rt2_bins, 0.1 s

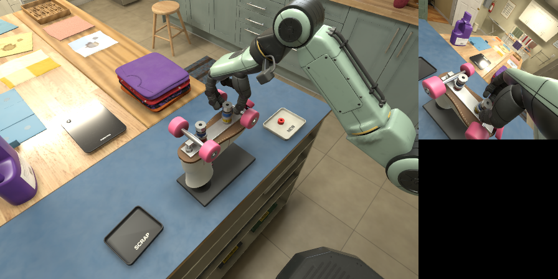R 605 130 262, -1 1 -100, 96 27 -1, 32, tips 20 30 149, 31 81 150, 8 82 150, -13 49 79. Camera 269 484 704, 49 -42 -76, -68 -74 -3

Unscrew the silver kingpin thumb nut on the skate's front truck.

0 128 128 128 127 128 97 183 128 128 128 128 128 128 128 128 128 128 128 128
